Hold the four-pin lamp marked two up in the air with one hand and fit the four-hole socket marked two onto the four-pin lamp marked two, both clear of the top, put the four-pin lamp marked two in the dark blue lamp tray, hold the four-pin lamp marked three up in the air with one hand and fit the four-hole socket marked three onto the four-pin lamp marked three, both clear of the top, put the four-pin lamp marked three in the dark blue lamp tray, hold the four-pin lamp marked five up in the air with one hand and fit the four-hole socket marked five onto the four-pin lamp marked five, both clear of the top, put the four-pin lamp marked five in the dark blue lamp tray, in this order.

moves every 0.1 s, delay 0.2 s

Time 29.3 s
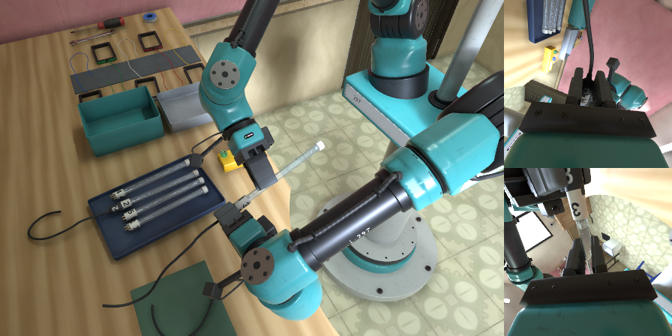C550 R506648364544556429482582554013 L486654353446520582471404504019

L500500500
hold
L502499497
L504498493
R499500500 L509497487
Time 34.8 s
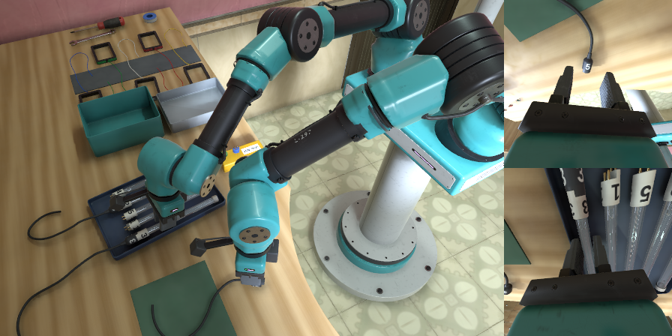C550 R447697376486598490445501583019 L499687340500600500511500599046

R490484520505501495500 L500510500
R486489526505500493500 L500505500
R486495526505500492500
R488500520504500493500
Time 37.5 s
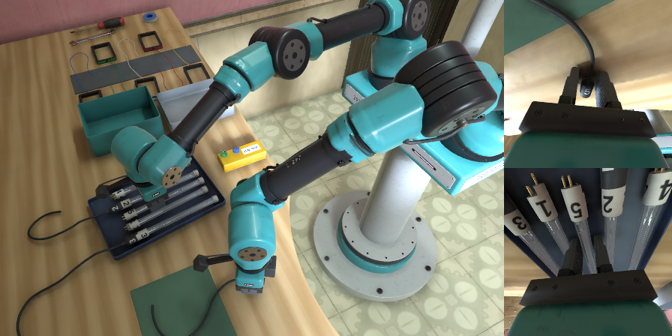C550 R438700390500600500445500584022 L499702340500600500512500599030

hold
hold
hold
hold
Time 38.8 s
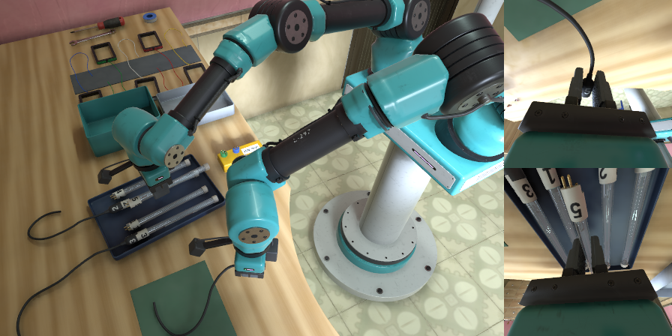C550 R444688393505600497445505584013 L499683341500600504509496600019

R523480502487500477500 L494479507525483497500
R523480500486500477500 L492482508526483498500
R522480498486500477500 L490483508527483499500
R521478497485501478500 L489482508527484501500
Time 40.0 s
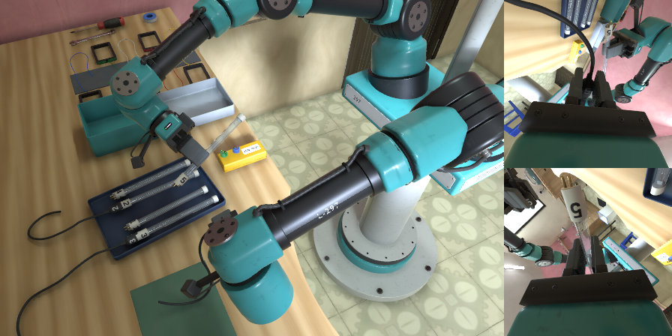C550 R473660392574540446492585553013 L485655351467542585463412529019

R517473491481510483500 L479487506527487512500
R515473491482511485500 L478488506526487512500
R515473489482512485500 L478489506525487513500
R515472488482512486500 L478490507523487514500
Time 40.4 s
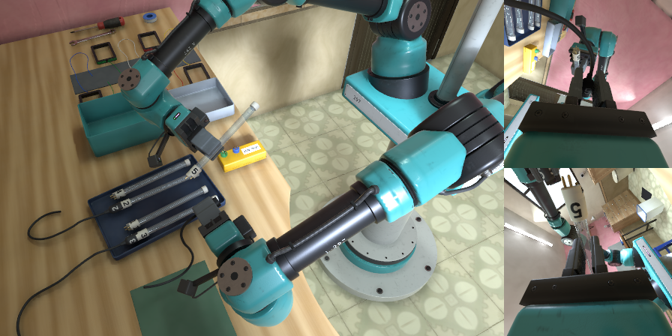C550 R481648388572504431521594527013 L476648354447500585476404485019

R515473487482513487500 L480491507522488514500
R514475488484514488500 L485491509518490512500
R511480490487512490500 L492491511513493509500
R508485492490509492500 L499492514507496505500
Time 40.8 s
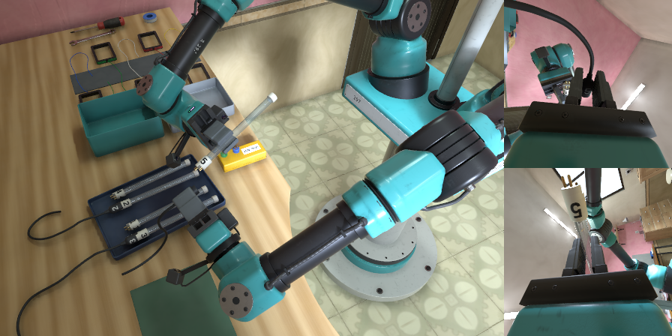C550 R488636383556470423542591496013 L466643357437461567502413451019

R504491495494506495500 L504493513503498502500
R502496498 L504494509
L503496506
hold
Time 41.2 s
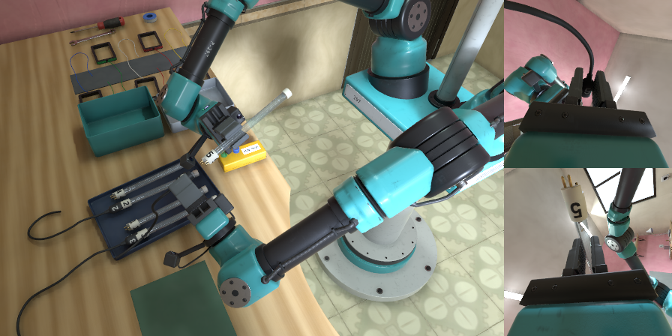C550 R491629379540453421551583476013 L465639362437448557513420441019

hold
L500501501
hold
hold
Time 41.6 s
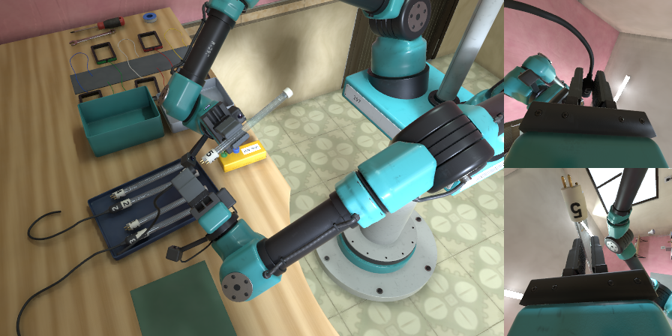C550 R492629379540453421551583476013 L466638363437448557513420441019

hold
hold
hold
hold
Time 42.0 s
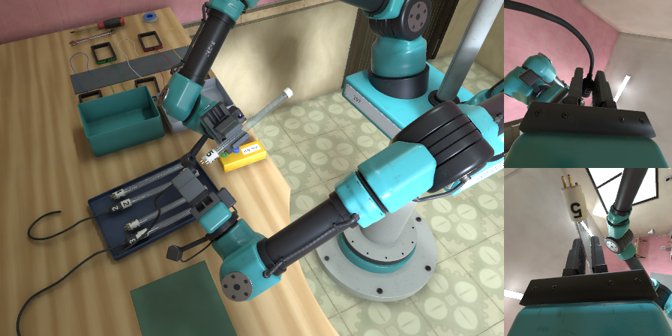C550 R492629379540453421551583476013 L466638364437448557513420441019

L501500500
L502501501501500500500
L504501503502500500500
L505501504502500499500
L506501504502500499500
L505501504502500500500
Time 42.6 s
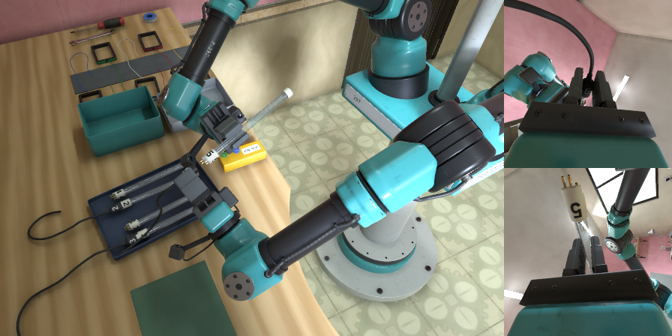C550 R492629379540453421551583476013 L467639364436447556513421440019

L504500503
hold
hold
hold
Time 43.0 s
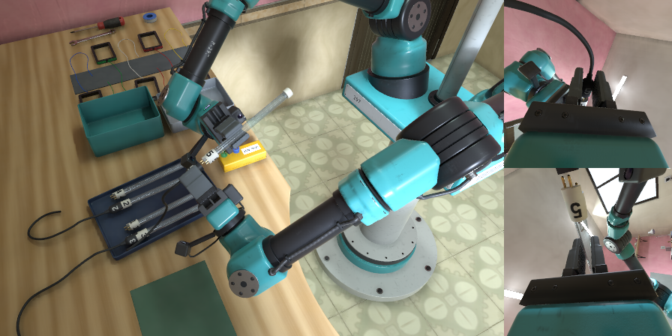C550 R492629379540453421551583476013 L469639366436446555513423438019

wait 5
L501500501
hold
L502499502
L503499503500500499500
L505498504
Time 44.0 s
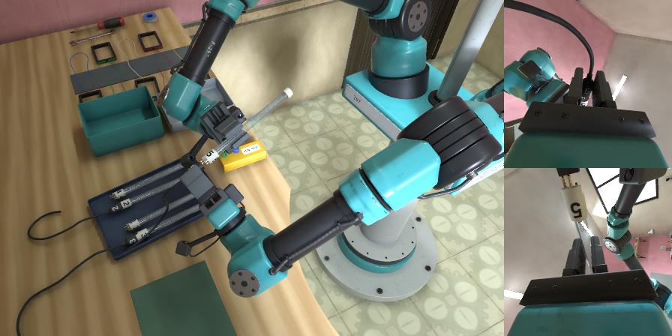C550 R492629379540453421551583476013 L469639366436446555513423438019

L506498504500500500500
L506498505
L507497506
L508496507
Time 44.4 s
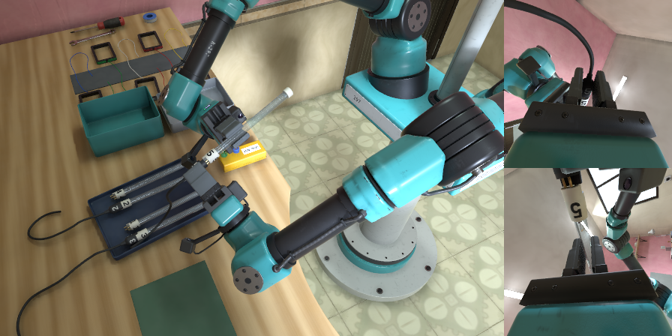C550 R492629379540452422551583476013 L471638367435446554512423438019

R498500498500501500500 L507496507
L506497506
R496501497 L505497506
hold
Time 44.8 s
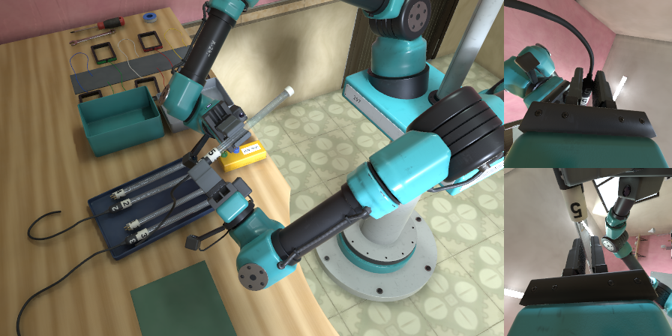C550 R493629380540452422551582476013 L473637368435447554513422438019

hold
L503499505
L501499503
L498500501
L496502499
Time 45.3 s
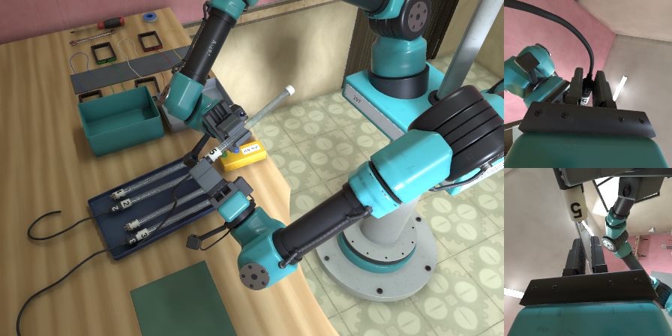C550 R493628380541452422552582476013 L473637368434447553513422438019

L496502499
L496502498500500500500
hold
hold
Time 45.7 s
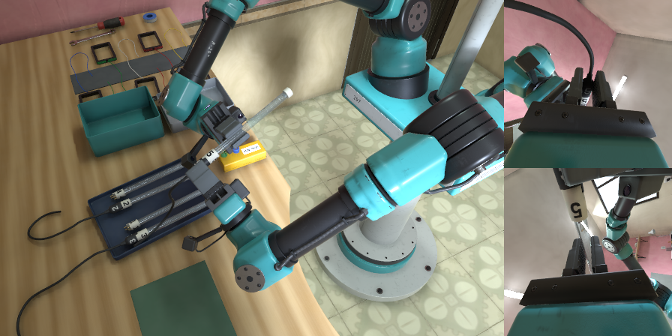C550 R492629379539452421551582476013 L472638368436446554512423438019

hold
L500500500
L501500500500499500510
L501500500500499500507
hold
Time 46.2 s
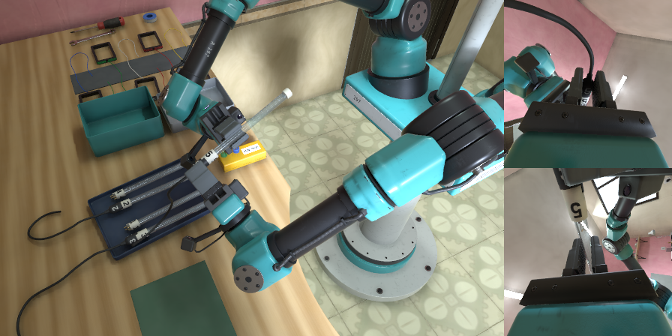C550 R491629379539452421551582476013 L471638368436446554512423438019

hold
hold
L502502498
L506504496
R500500501 L510508492
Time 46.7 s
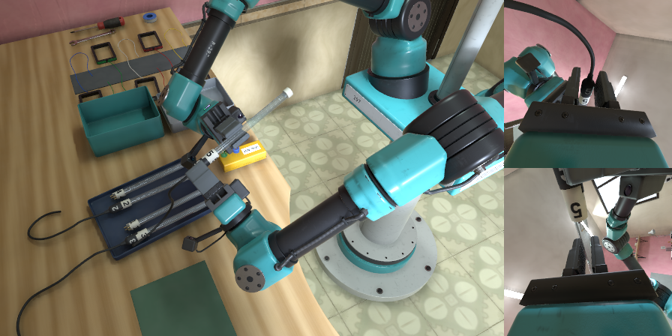C550 R492629379540452422551582476013 L472638368435446554513423438026

R499499502501498501500 L514511487
R497499504505495504500 L519514481
R494499507508492507500 L523513475500501500520
R490499511512488511500 L527511466
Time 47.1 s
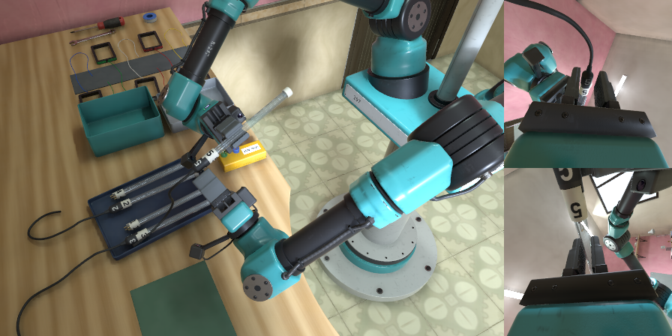C550 R491629379541453422551583477013 L476641364435446554513423438026

R488499513516486513500 L528506461500500500500
R486500514520485516500 L531502454
R485503514521486517500 L531499451
R484507513521487518500 L531497449
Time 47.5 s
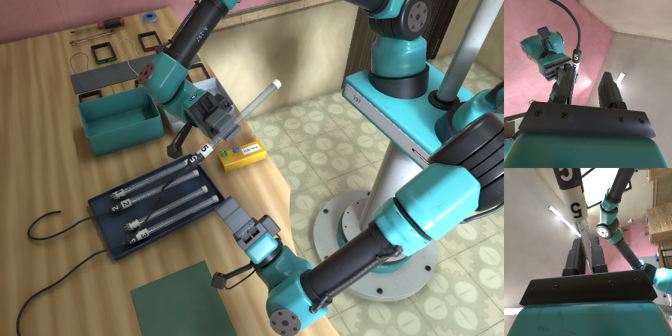C550 R488628384559474424540592500013 L487646351435446554512423438045

R484510512521488519500 L529495451
R483512510522489520500 L527495454
R482514510521491520500 L523496462
R480517509521492521500 L517498472
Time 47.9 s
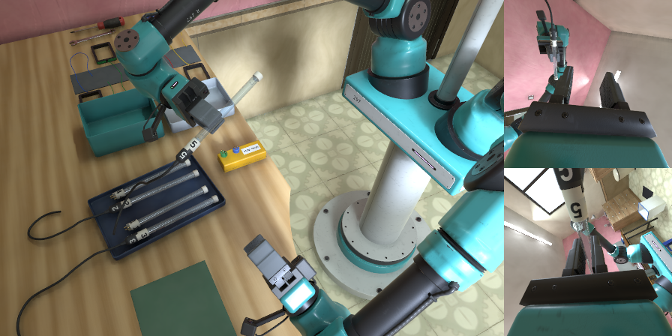C550 R480631390575515435511593535013 L501645329435446554512423438046

R480519508520494521500 L509498484
R479522507520495523500 L504499492
R478525506520496524500
R477527505519497525500 L500500500
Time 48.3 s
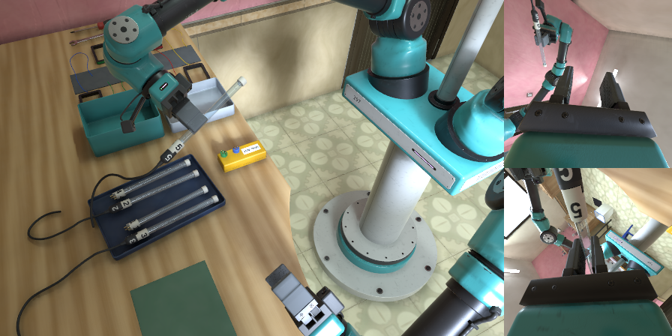C550 R472638394570555454479577561013 L509643317436446554512423438046

R477529504518498526500
R477530503516499526500
R476532501515500526500
R475535499513500524500
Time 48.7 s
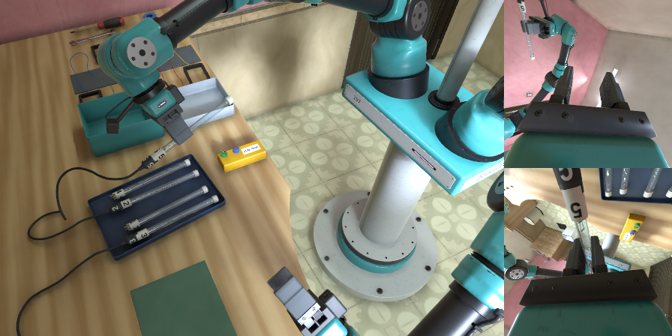C550 R461649397544587477454544577013 L509643316436446554512423438046

R475539496511500522500
R476543493508500516500
R477547491505500511500
R479547490
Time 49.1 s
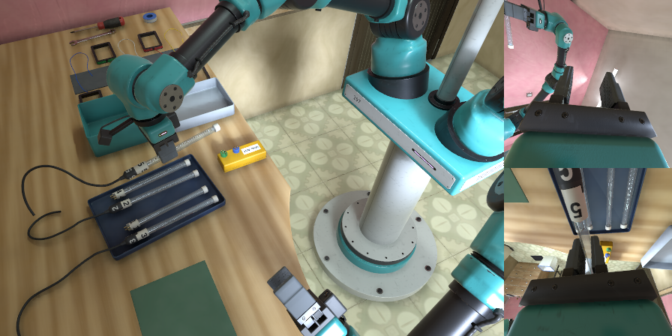C550 R450664396511599495445510583013 L509643316436446554513423438046

R482542489501500502500
R488533491
R493521495
R496509498
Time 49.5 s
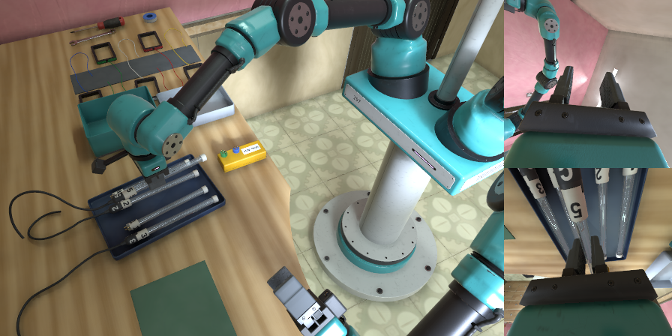C550 R441683392501600500444500583013 L509643316435446554513423438046

hold
hold
hold
hold
